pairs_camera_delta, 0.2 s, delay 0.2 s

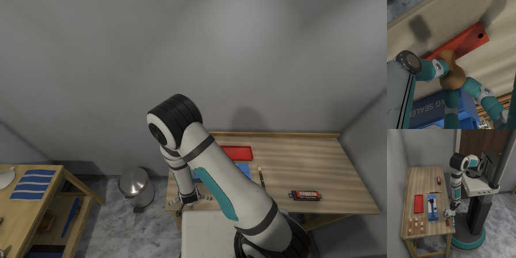R -20 343 937, 0 36 93, -11 -93 35, 24, tips 0 -19 144, 105 -34 136, 12 18 146, -12 16 145, -105 -34 136. Base. Camera 1003, 0 -62 -78

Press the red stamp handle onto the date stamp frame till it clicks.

position x=+17 y=-44 z=-31 rotation rx=-0.1 ry=+0.4 rz=+0.8 grip=-15 thumb thumb_x=+0 thumb_y=+36 thumb_z=-30 index index_x=-5 index_y=+2 index_z=+4 middle middle_x=-21 middle_y=-31 middle_z=-28 ring ring_x=+21 ring_y=-28 ring_z=-26 little little_x=+6 little_y=+2 little_z=+5 | base forward=+0 left=+0 turn_left=+0.0
